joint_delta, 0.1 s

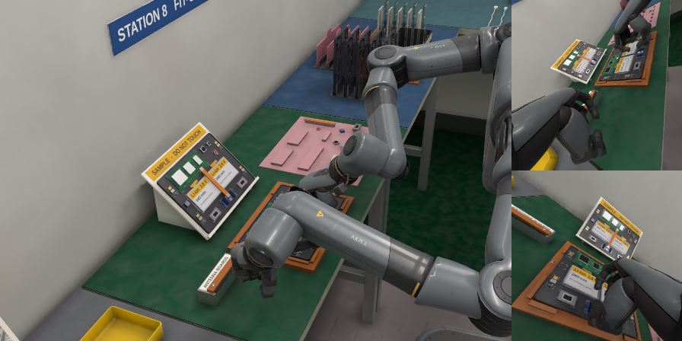R joints 81 11 -86 100 45 -99 122, 467 165 56, 1 0 -100, 96 -27 1, 8, tips 17 29 107, 25 64 109, 6 43 74, -13 40 66. L joints -2 67 11 106 91 -74 -36, 501 429 76, 0 -1 -100, -70 71 -1, 9, tips 17 -28 107, 26 -64 109, 6 -44 74, -13 -40 66. Torso joints 588. Base. Camera 185 1219 869, 31 -79 -53, -94 -34 -5

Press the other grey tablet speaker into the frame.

R492616486621500504511499t500500500i500500500m500500501r500500501 L500500500500500500500501t500500500i500500500m500500500r500500500 T499
